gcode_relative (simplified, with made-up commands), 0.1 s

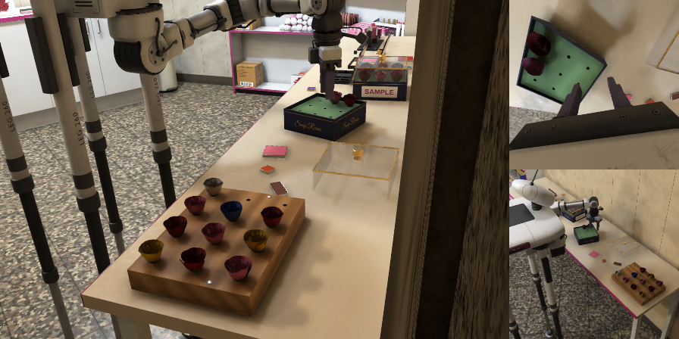R 643 217 129, 0 0 -100, 54 -84 0, 48. Base. Camera 1050 -928 510, -43 78 -44, 89 46 -6

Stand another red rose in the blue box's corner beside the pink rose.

G91 G1 X3.5 Y-23.3 Z0.3
